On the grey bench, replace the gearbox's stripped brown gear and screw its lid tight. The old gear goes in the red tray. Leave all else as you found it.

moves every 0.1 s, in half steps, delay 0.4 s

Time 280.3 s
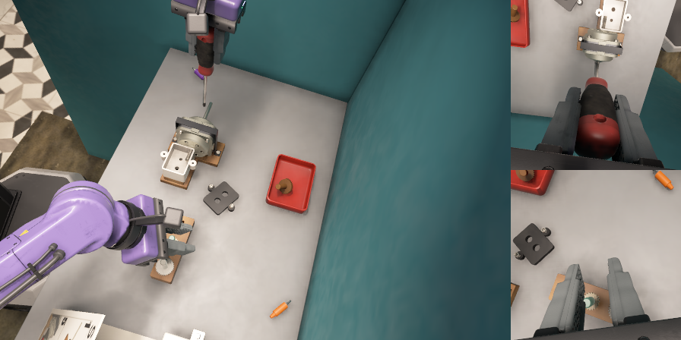C562 R491669294558581512519500402026e398613232 L499621361499600501405499531031e426572401

hold
hold
R500516500500500500497
R500532500
R502544500
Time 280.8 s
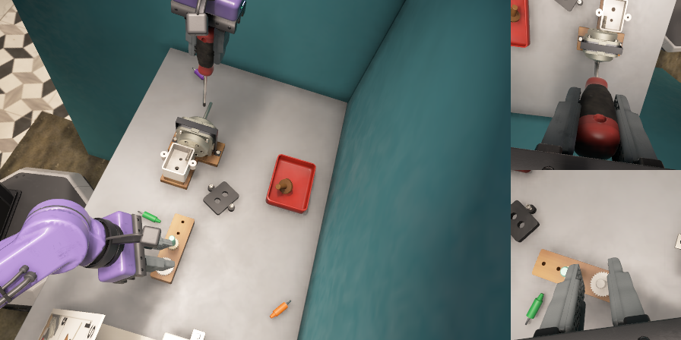C562 R486671291556582511520500402026e393613230 L499622361499600501405499531031e426572401

R502544500
R500540500
R500532500
R498520500
R498510500
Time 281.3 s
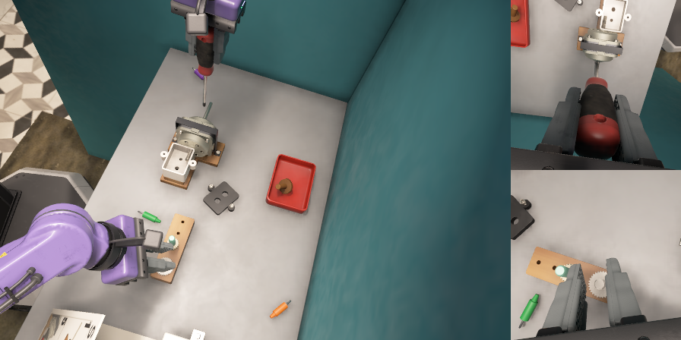C562 R487677291556582511520500402023e394615230 L499622361499600501405499531031e426572401

hold
R500500500500500500477
hold
hold
hold
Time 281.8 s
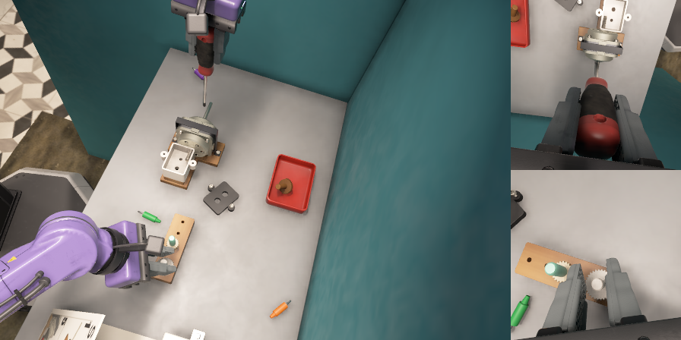C562 R487682291556582511520500402023e395616231 L499622361499600501405499531031e426572401

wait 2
R498488500
R498476500
R500462500
R500452500
R500434500
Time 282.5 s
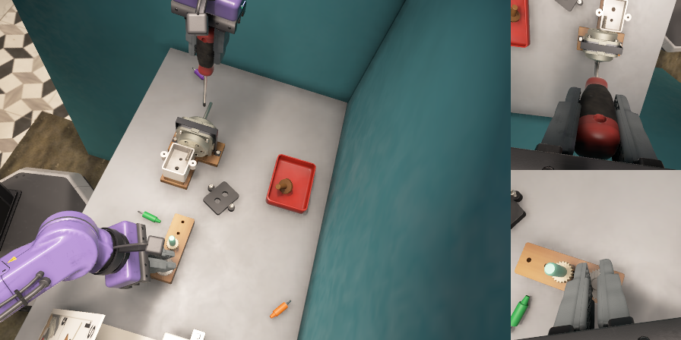C562 R487682291556582511520500402011e395616231 L499622361499600501405499531031e426572401

R500420506500498500500
R501424534500490500500e510486506
R500442568500482500500e531488517
R502468602500472500500
R502484620500466500500
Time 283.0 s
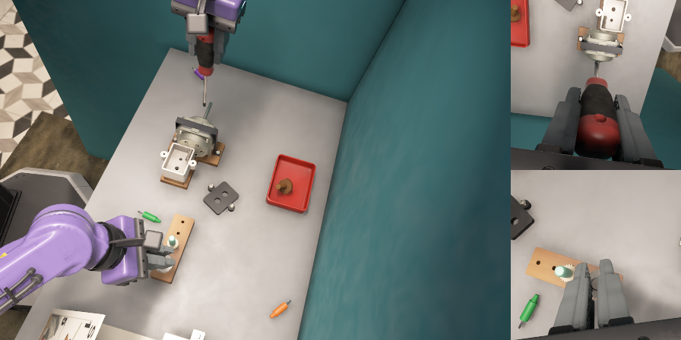C562 R487672291556582511520500402011e393613230 L499622361499600501405499531031e426572401

R503494632500462500500
R503498634500462500500
R501500634502462500500
R501502632502462500500
R498510624502464500500
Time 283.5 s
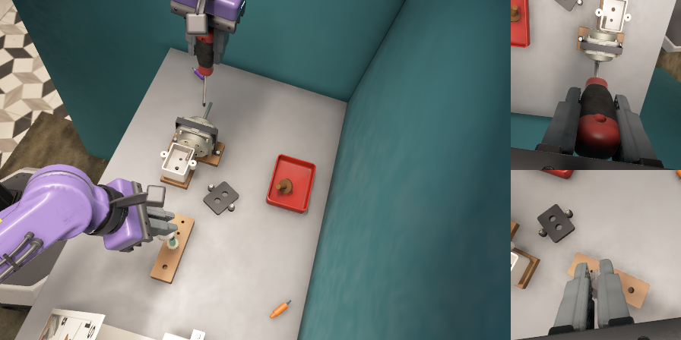C562 R487662308553582520536500407011e403610236 L499622361499600501405499531031e426572401

R500522610502468500500
R499536574502478500500
R499544536
R498536508
R498520500500500498500
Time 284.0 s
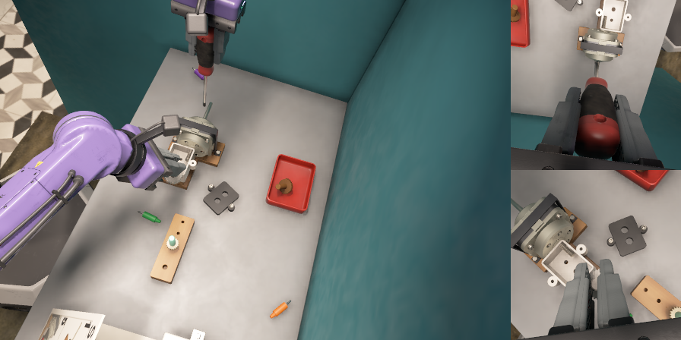C562 R488663335545582534560500420011e417610249 L499621361500600501405499531031e426572401

hold
R500502500
hold
R500502500
R500508498
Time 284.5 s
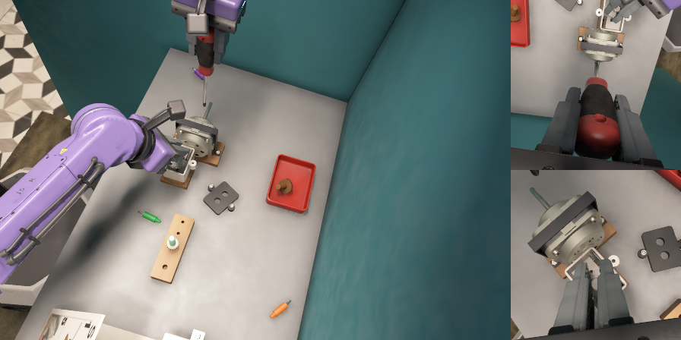C562 R488670342543582538565500424011e420612251 L499621361499600501405499531031e426572401

R498516498
R498520500
R500520500
R500518500
R500520500
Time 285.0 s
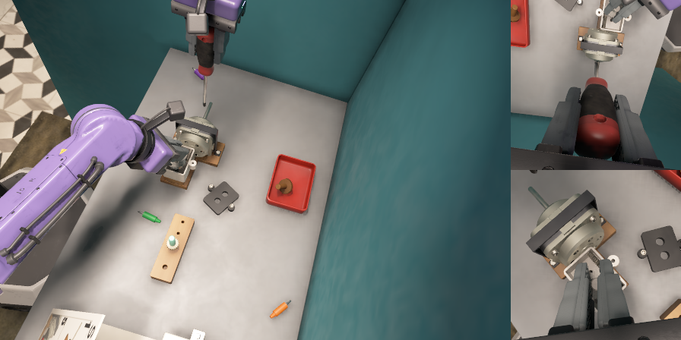C562 R488671342544582538565500424011e420613251 L499622361499600501405499531031e426572401

R498520500
R500522500
hold
hold
hold
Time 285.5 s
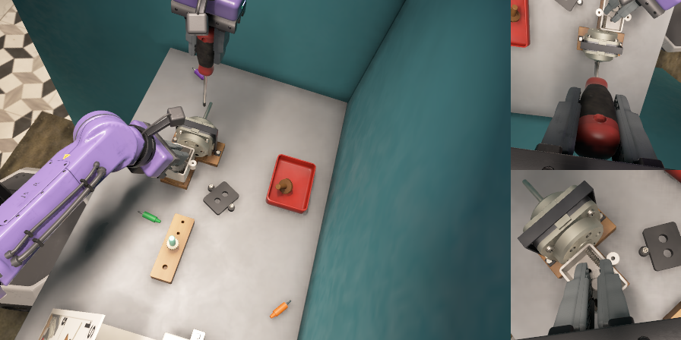C562 R488675342544582538565500424011e420615252 L499621361500600501405499531031e426572401

R500502500500500500512
hold
hold
hold
R498496500
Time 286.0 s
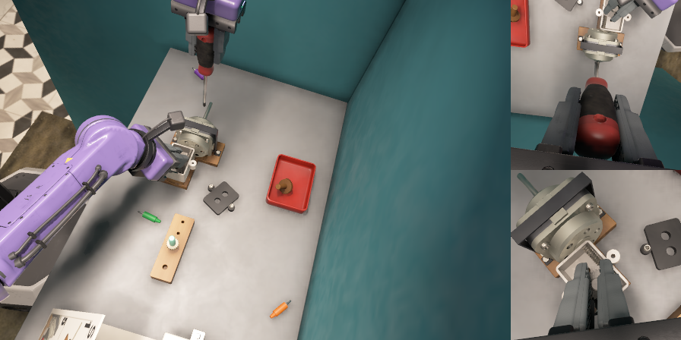C562 R488677342544582538565500424011e420615252 L499621361499600501405499531031e426572401

R498476500
R500456494500502500500
R503448468500512500500
R504456436500522500500
R507472408500532500500e458490453
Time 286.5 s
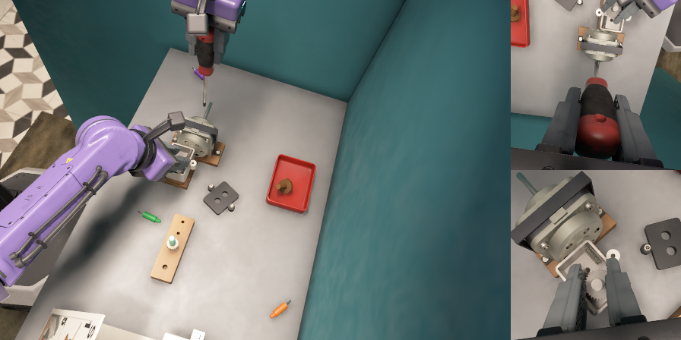C562 R488677342543582538565500424023e420615252 L499622361499600501405499531031e426572401

R506488392500538500500e452498450
R506498386500540502500e450502452
R506502386500542502500e448502452
R504502390500540502500e450502458
R504502396498538500500e455502464
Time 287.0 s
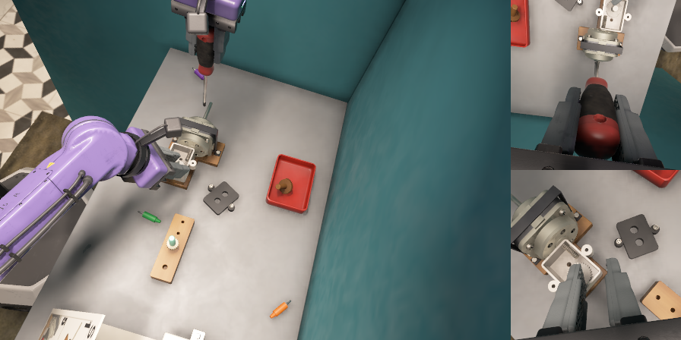C562 R488668329549582530552500415023e414612244 L499622361499600501405499531031e426572401

R503502412498532500500
R503502430498524500500
R502500458500514500500
hold
hold
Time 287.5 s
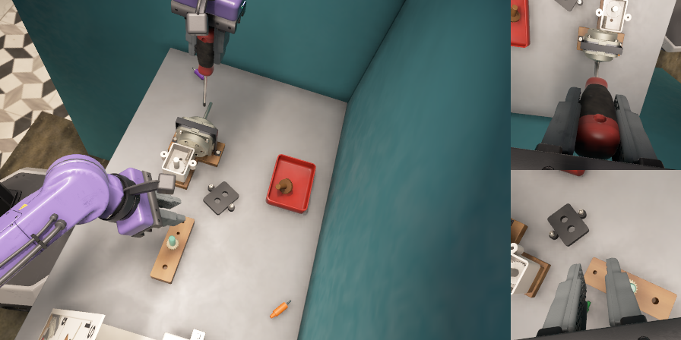C562 R489669306555582515526500404023e403612236 L499622361499600501405499531031e426572401

hold
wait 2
R500524502
R500546502498502500500
R500560502
R500552500
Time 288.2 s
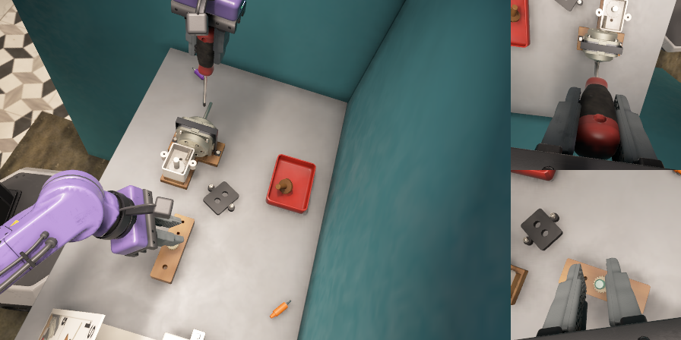C562 R489669301556582512520500402023e401612234 L499622361499600501405499531031e426572401

R500532500
hold
hold
R498500500500500500477
hold
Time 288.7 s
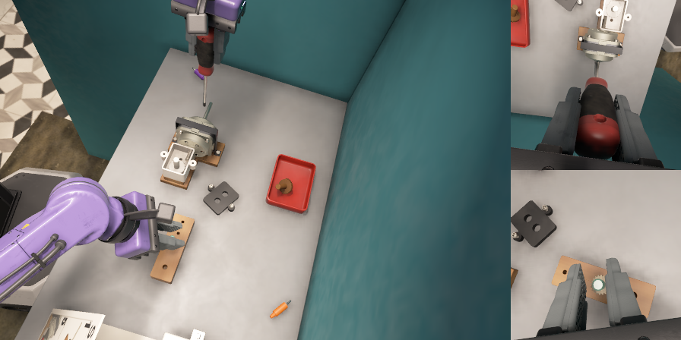C562 R490678301556582511519500402023e403615235 L499622361499600501405499531031e426572401

hold
hold
hold
hold
R500490500
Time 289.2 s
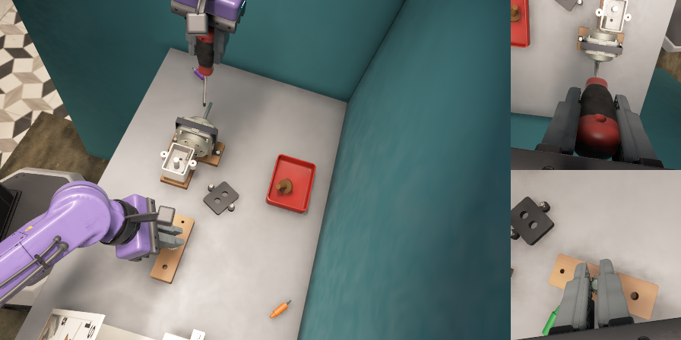C562 R489679301556582511519500402011e403615235 L499622361499600501405499531031e426572401

R500478500
R500460502
R500446502
R500428502
R500416504500498500500
R499424530500490500500
R498442562500480500500
R499468596500470500500
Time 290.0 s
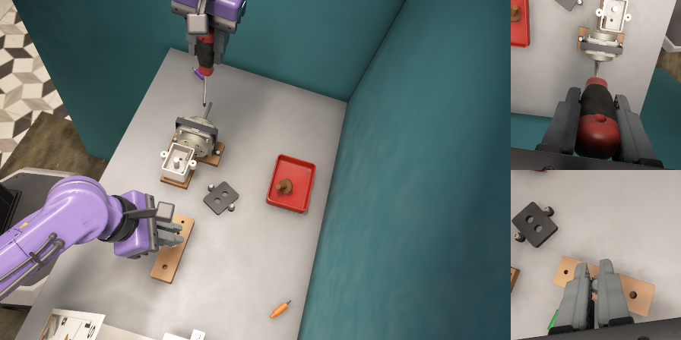C562 R490672301556582511519500402011e402612235 L499622361499600501405499531031e426572401

R500484616500464500500e551496540
R498496624500462500500
R497500626502460500500
R497500626502460500500
R496502624502460500500
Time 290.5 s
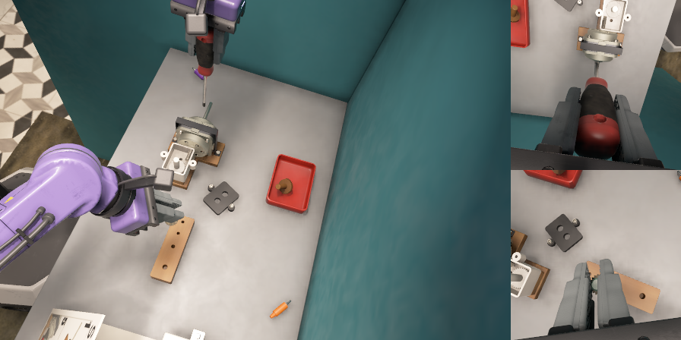C562 R490659312554582517531500405011e407607239 L499621361500600501405499531031e426572401

R498514610500464500500
R497530590500470498500
R498544556
R499548526
R498536506502498500500
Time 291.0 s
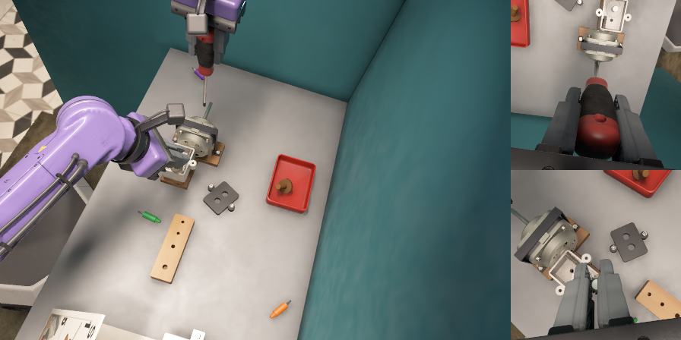C562 R489659338547582532557500418011e419608252 L499621361500600501405499531031e426572401

hold
hold
R500500500
hold
R500500500
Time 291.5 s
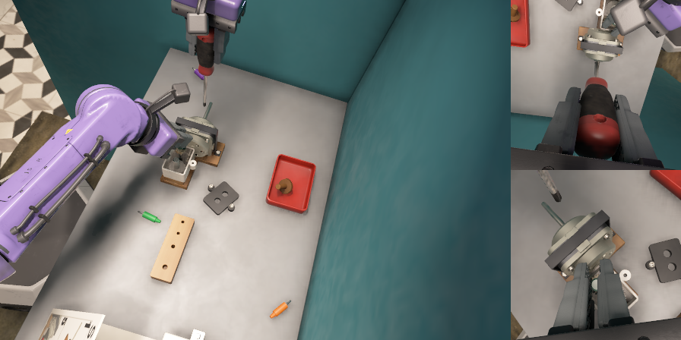C562 R489668348543582537565500424011e423612256 L499622361499600501405499531031e426572401

R500508500
R500514500
R500520500
R500518500
R500518500
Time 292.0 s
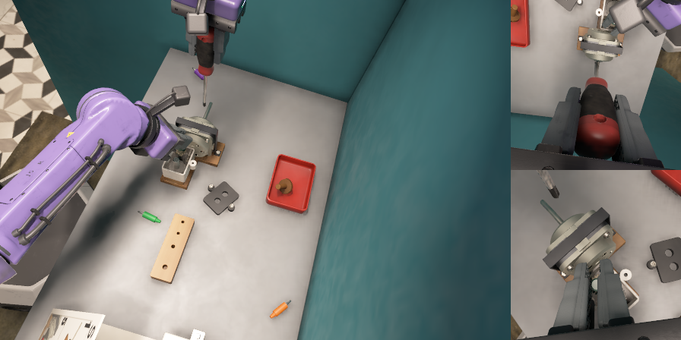C562 R489668348543582537565500424011e423612256 L499622361499600501405499531031e426572401

R500518500
R500518500
R498516500
R500516500
hold
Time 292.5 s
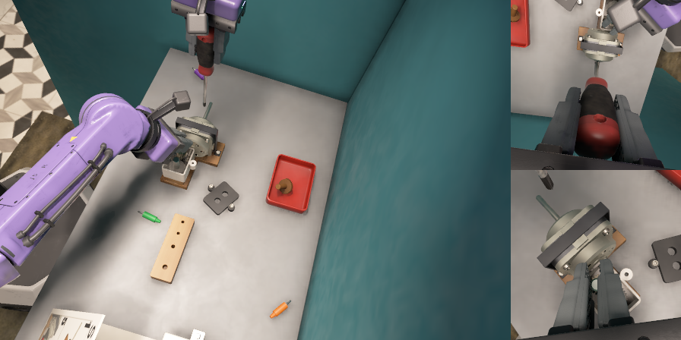C562 R489672348543582537565500424011e423614256 L499622361499600501405499531031e426572401

hold
hold
R500502500500500500512
hold
hold
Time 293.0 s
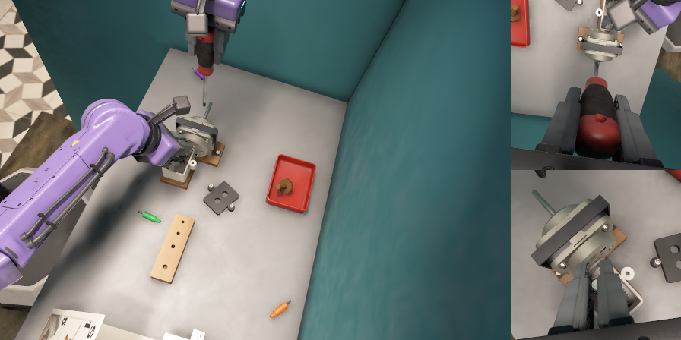C562 R489674348543582537565500424011e423614256 L499622361499600501405499531031e426572401

hold
R498494500
R500472498
R504452494500500500540
R527450467498496500540
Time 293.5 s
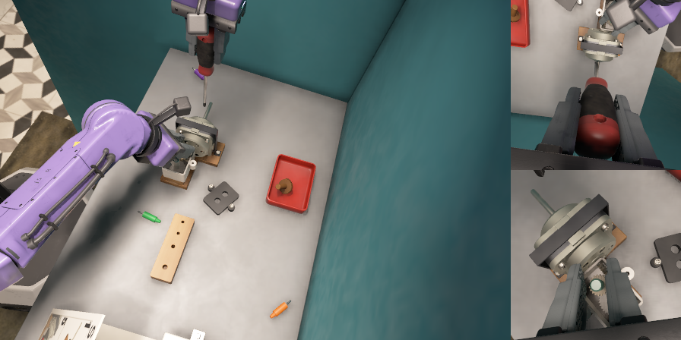C562 R490675348543582537565500424023e423615256 L499622361499600501405499531031e426572401

R550466438498494502536
R571488413498492502500
R577506405498490502500
R569534413498490502500
R556558430498492502500
